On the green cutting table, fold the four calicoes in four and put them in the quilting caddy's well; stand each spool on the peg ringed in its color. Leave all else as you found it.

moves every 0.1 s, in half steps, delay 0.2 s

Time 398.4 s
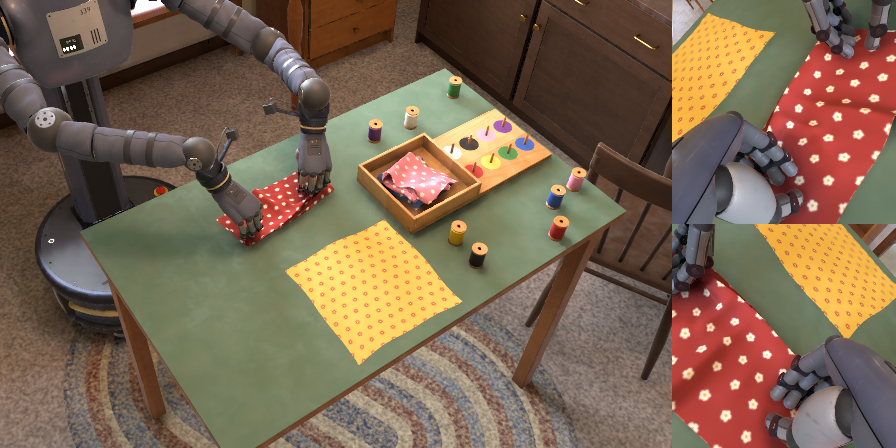C548 R462823533495599516588512454011t515534624i521560625m504560624r488561621l473563609e365771543 L493823565486599509483488598011t515467624i521440625m504441624r488439621l472437610e470792653

R494508506m500501502 L494510506
R489508509 L490510509
R485506512 L489510513
R485506514m500502501 L488508515
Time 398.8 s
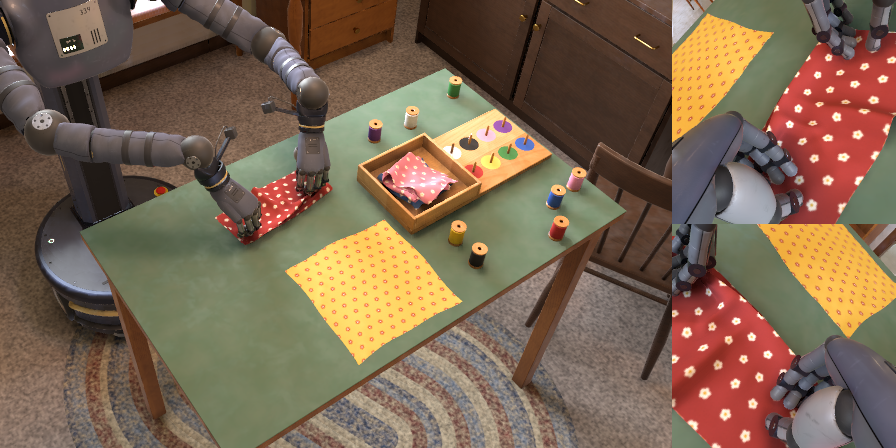C548 R461823534495599516588512454011t515534624i521560625m504560624r488561621l473563609e363771541 L492823566486599509483488598012t515467624i521440625m504440624r488439621l472437610e470793655

R482506515 L487508514
R482506517 L485508514
R482506515 L484506516
R482504515 L484506516m499498502
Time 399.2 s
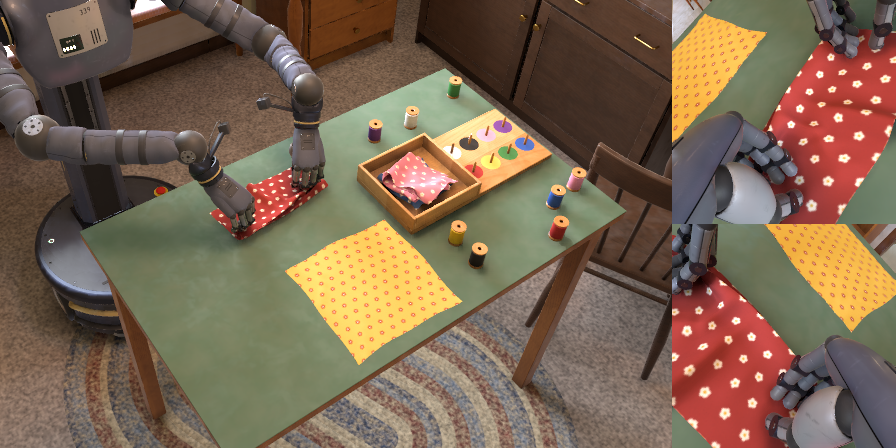C548 R458823537495599516588512454011t515534624i521560625m504560626r488561621l473563609e359772538 L489823569486599509483488598012t515467624i521440625m504440625r488439621l472437610e470794659

R482504517 L486506516
R482504517 L486506516
R482504515 L484508516
R482504517 L484506516
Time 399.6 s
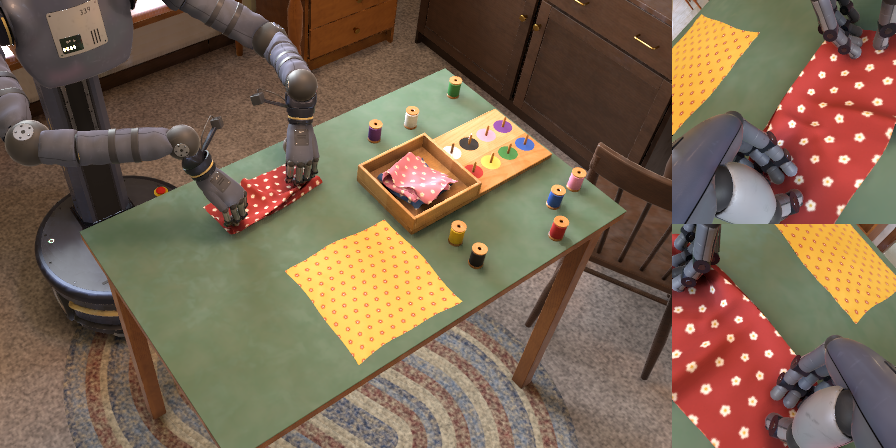C548 R452823542495599516588512454012t515534624i521560625m504561626r488561621l473563609e355773535 L485822572486599509483488598012t515467624i521440625m503439626r488439621l472437610e470794663

R482504517 L486506516
R483502518 L486506516m501499500
R484502516 L484506516
R482502515m500500499 L484506516
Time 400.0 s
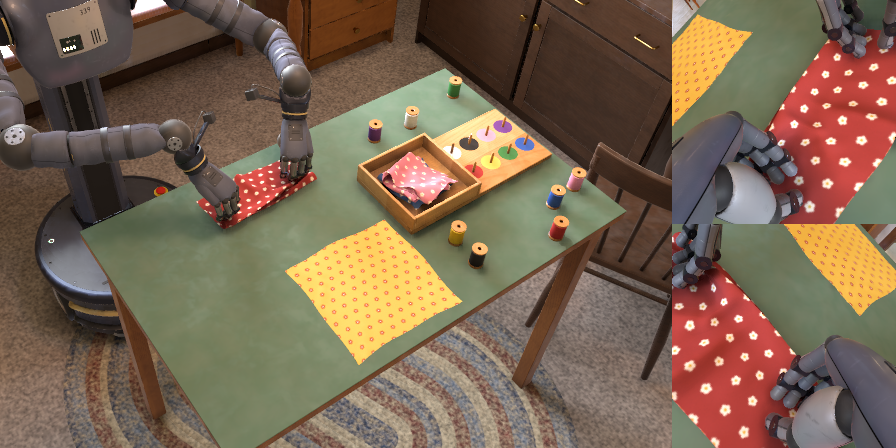C548 R448822546495599516588512454012t515534624i521560625m504561626r488561621l473563609e351774533 L482822576486599509483488598012t515467624i521440625m503439626r488439621l472437610e470795668

R482504517m500499499 L485506514
R482504517 L485506514m500500499
R483504518 L485504514
R484506516 L487504514
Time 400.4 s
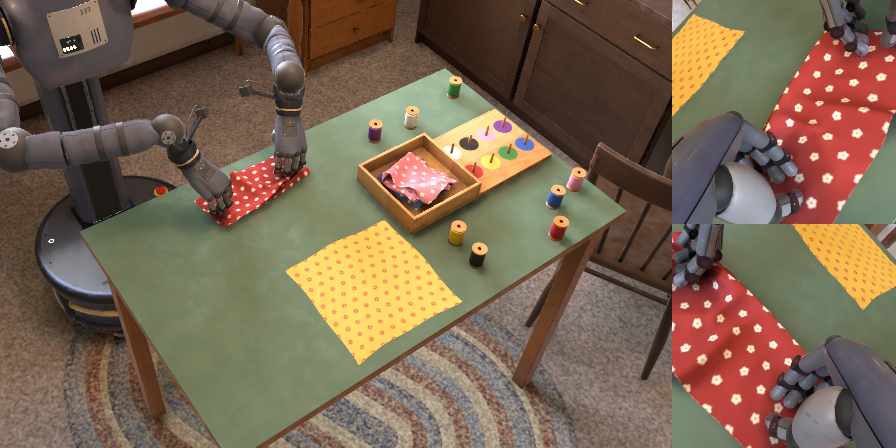C548 R444822549495599516588512454012t515534624i521560625m504561625r488561621l473563609e347775531 L478822579486599510483488598013t515467624i521440625m504439626r488439621l472437610e470795672

R484506516 L487504513m500501500
R485504514 L488504511
R488504511 L490506509
R492506506 L494508506
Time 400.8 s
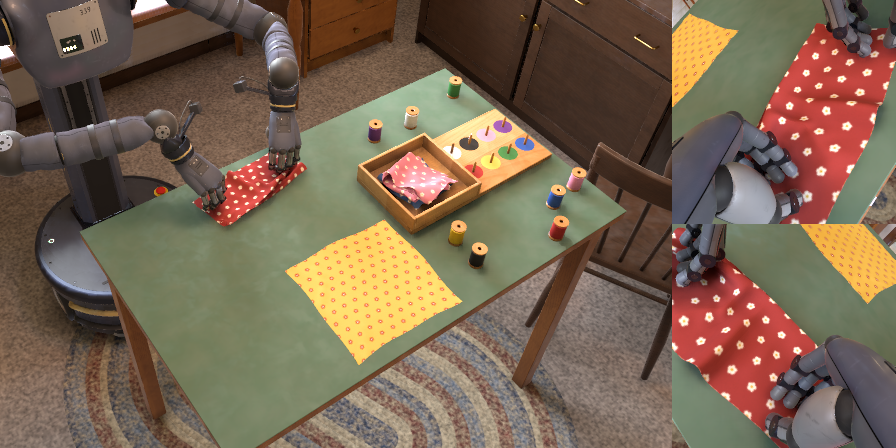C548 R439823554495599516588512454011t515534624i521560625m504560625r488561621l473563609e345776530 L474823583486599510483488598012t515467624i521440625m504439625r488439621l472437610e469795676

R494506504 L495510502
R497506501 L497510501
Lm500499501
Lm499499502
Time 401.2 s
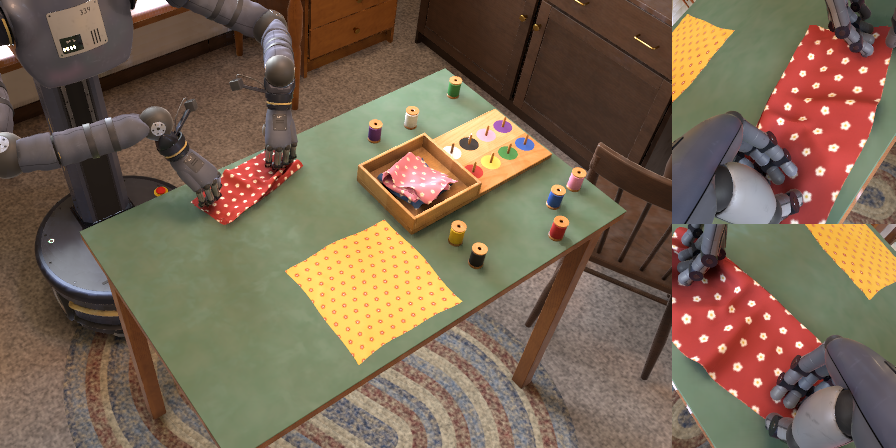C548 R437823556495599516588512454011t515534624i521560625m504560625r488561621l473563609e343777529 L473823585486599509483488598012t515467624i521440625m504440624r488439621l472437610e469795678

Rm500501501
Lm499498502
Lm500497502
hold
R504500499
R505494498 Lm500496502
R511486493
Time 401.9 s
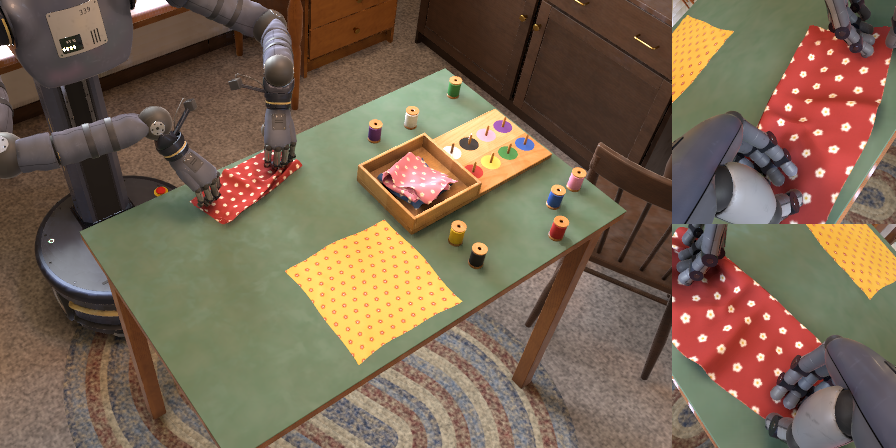C548 R436823556495599516588512454011t515534624i521560625m504560625r488561621l473563609e343777529 L472823585486599509483488598011t515467624i521440625m504441625r488439621l472437610e469795678

R517480489
R524482485 Lm500496502
R527486482 Lm500495502
R530494481
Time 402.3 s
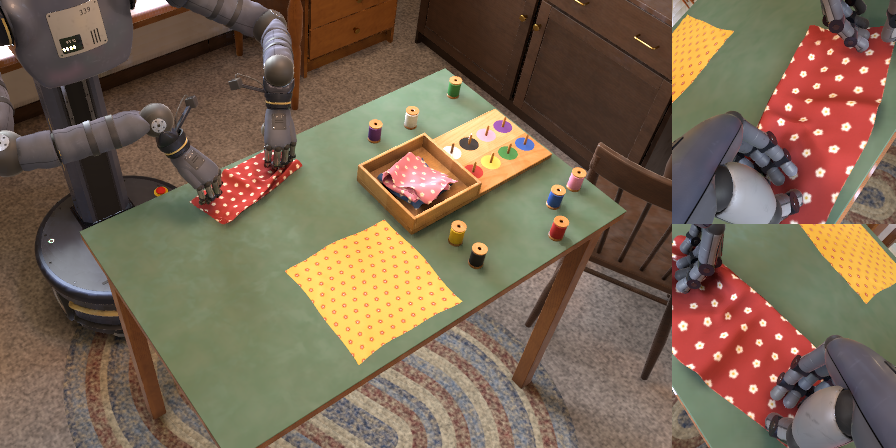C548 R438820555495599516588512454012t515534624i521560625m504561626r488561621l473563609e344775529 L472823585486599509483488598011t515467624i521440625m504441625r488439621l472437610e469795679

R532498479502500501500
R532504479
R532508479 Lm500495502
R528518480
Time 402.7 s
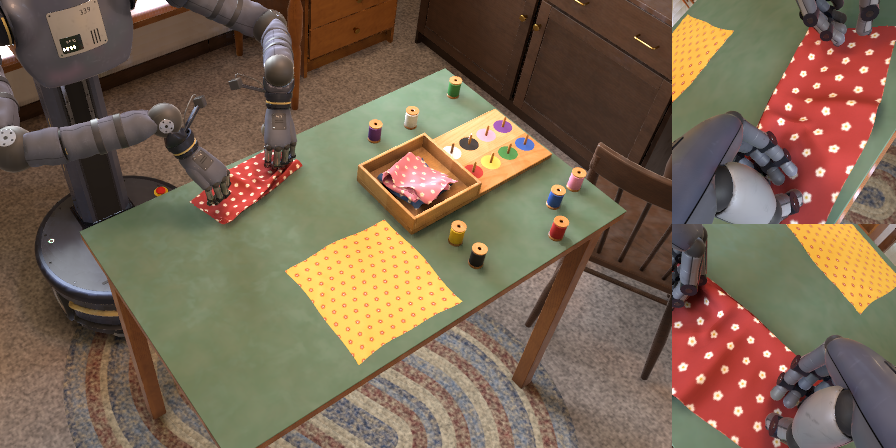C548 R444817552494598517588513454012t515534624i521560625m504561626r488561621l473563609e348773531 L472823585486599509483488598012t515467624i521440625m504441625r488439621l472437610e469795679

R525524483
R519526488 Lm500494503
R511522493
R506518496
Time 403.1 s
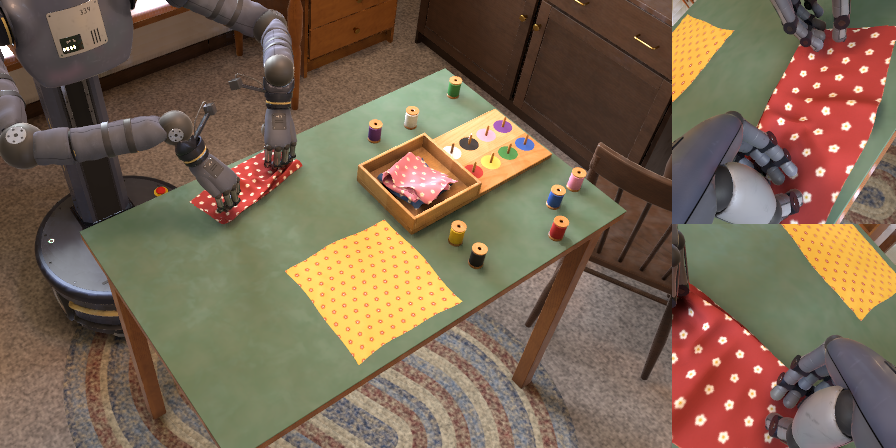C548 R449819549494598517588513454012t515534624i521560625m504561626r488561621l473563609e352774534 L472823585486599509483488598012t515467624i521440625m504440625r488439621l472437610e469795679

R503514497 L503508499
R503510497 Lm499494503
R503510497 L501510496
hold
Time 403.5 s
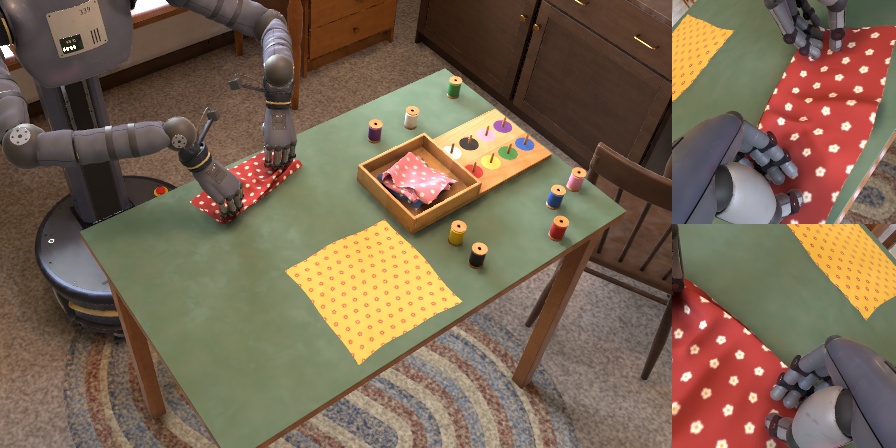C548 R450823548494598517588513454012t515534624i521560625m504561626r488561621l473563609e353775535 L472823585486599509483488598012t515467624i521440625m504440625r488439621l472437610e469795679

R503510497
Rm500501500
hold
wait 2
Rm500502501 Lm500494502
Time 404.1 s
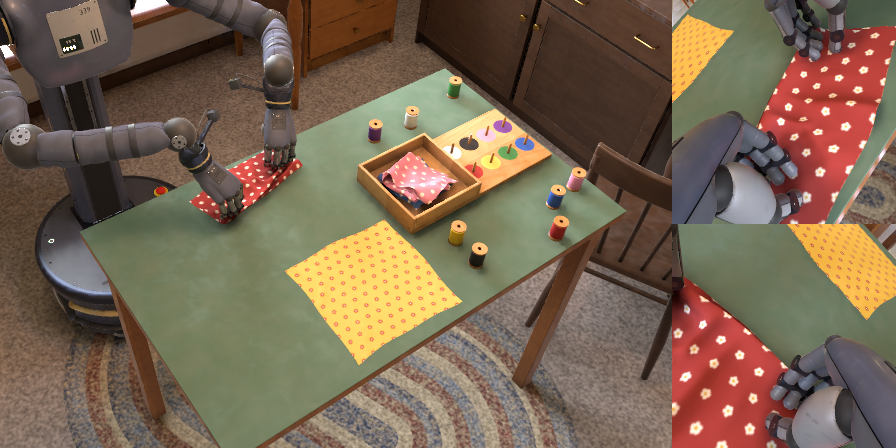C548 R450823548495598517588513454011t515534624i521560625m504560624r488561621l473563609e353776535 L472823585486599509483488598012t515467624i521440625m504440625r488439621l472437610e469795679

Rm500502502 L503512497
R501512496
R501512498 L503512499
R500512500
R497512501m500503502 L500512500m500494503
R497512503
R494512504e487492489 L499512502
R491512508m499504502e485494488 L499514504
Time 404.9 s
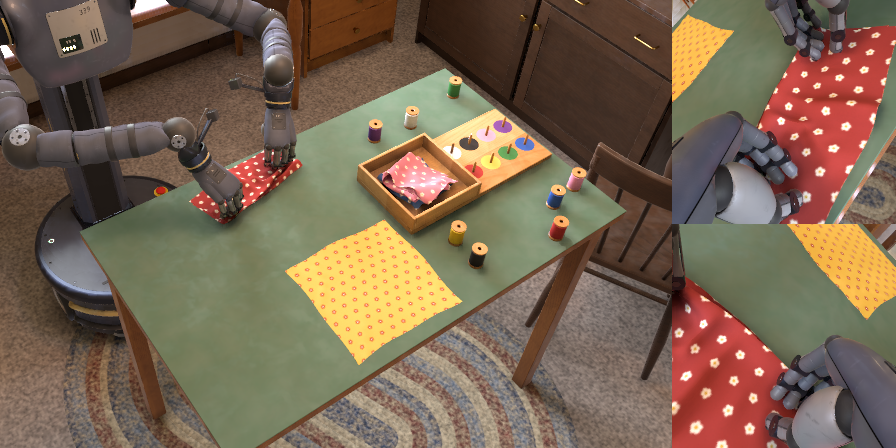C548 R450823548495599516588512454011t515534624i521560625m504559624r488561621l473563609e353776535 L472823585486599509483489598012t515467624i521440625m504439625r488439621l472437610e469795679

R490512509m499504503 L496514505m500495503
R490512509 L496514507
R490514509 L496514507
R488514511 L496514507
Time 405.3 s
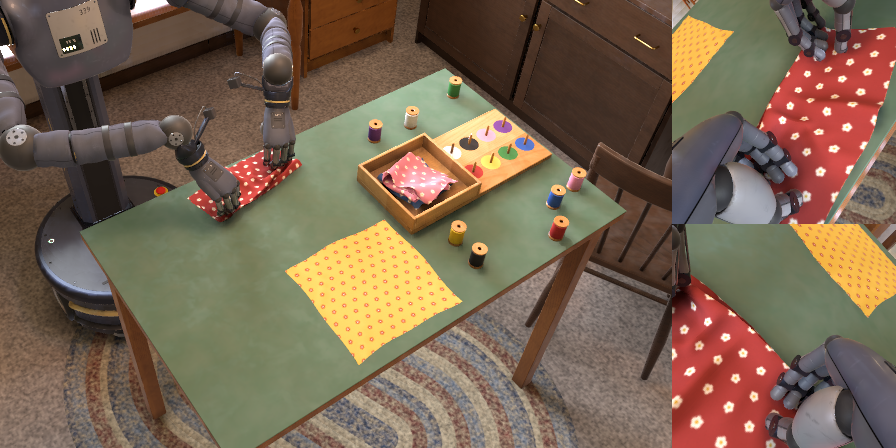C548 R448823550495599516588512454011t515534624i521560625m504560625r488561621l473563609e351775533 L471823586486599509483489598013t515467624i521440625m504438625r488439621l472437610e469795680

R488514511m500504502 L496514505m500497502
R488514511 L498516506
R490514511 L497516508m500498502
R489514513 L496514507
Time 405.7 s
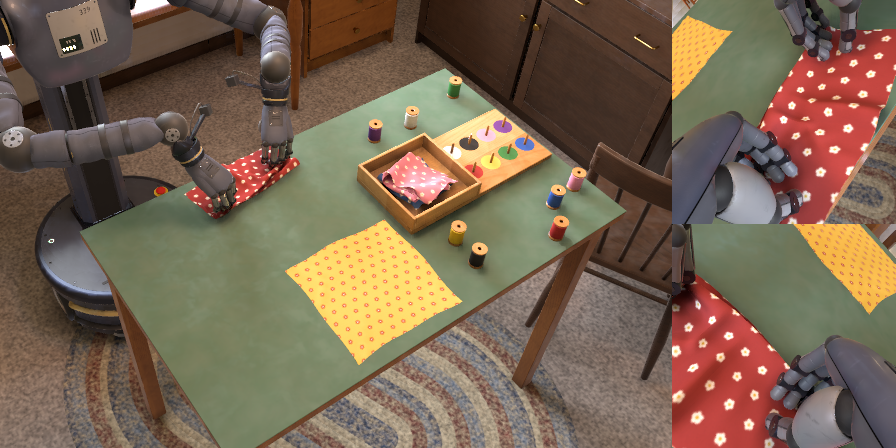C548 R446823552495599516588512454011t515534624i521560625m504560625r488561621l473563609e350776533 L470823588486599509482489598013t515467624i521440625m504438626r488439621l472437610e469794682

R487514513 L496514507m500498502
R488514511m500503502 L497514508m500498502
R488514511 L497514508
R488514511 L496514505
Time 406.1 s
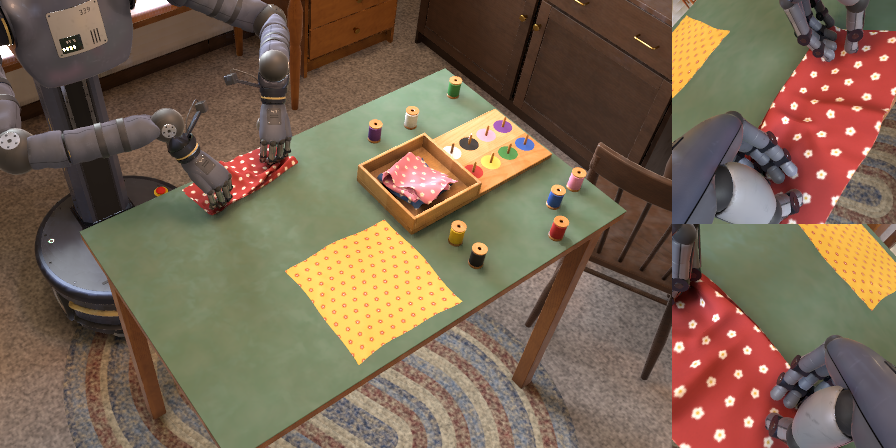C548 R443823555495599516588512454012t515534624i521560625m504561625r488561621l473563609e348776532 L469823589486599509483489598012t515467624i521440625m504439626r488439621l472437610e469794683

R490514511 L496514505
R490514511 L496514507m499497502
R487514513 L497514508
R487514513m501503501 L497514508
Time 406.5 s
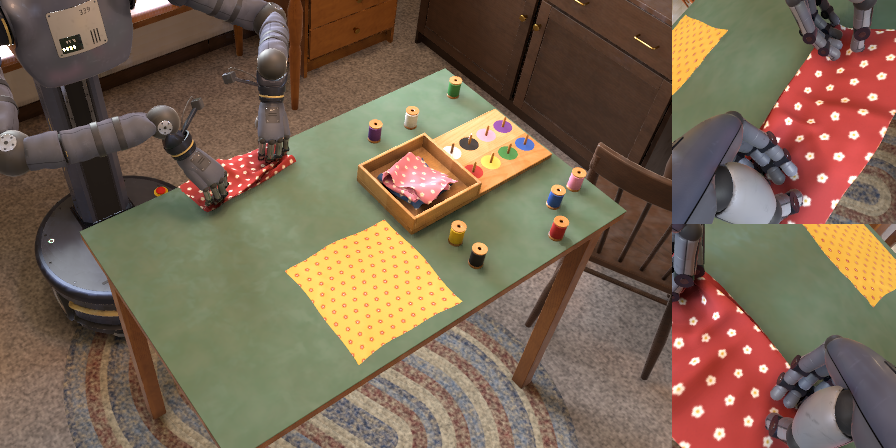C548 R440823557495599516588512454012t515534624i521560625m504561625r488561621l473563609e346777531 L468823591486599509483489598012t515467624i521440625m504440626r488439621l472437610e469794685

R488514511 L498514506
R490514509 L498514506
R490512509m500503502 L498514506
R493512508m499503502 L496514505
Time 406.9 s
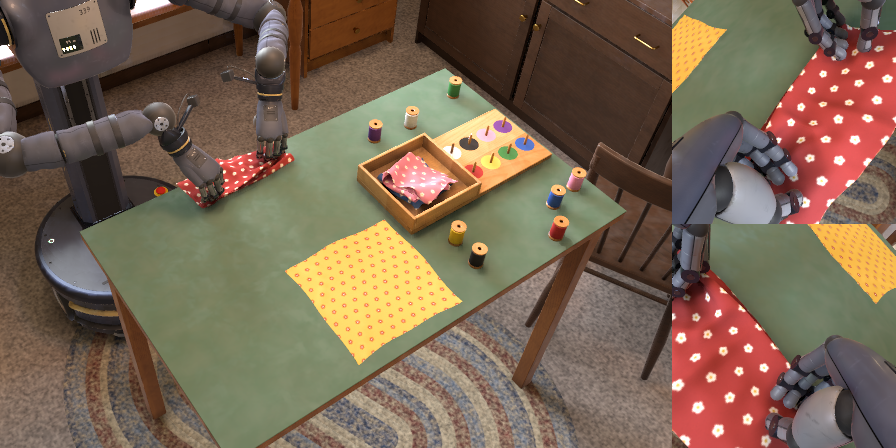C548 R438823560495599516588512454012t515534624i521560625m505561625r488561621l473563609e345778531 L467823592486599509483489598012t515467624i521440625m504440625r488439621l472437610e468793687

R494512506
R494512504 L499514502m500496501
hold
Rm500502502
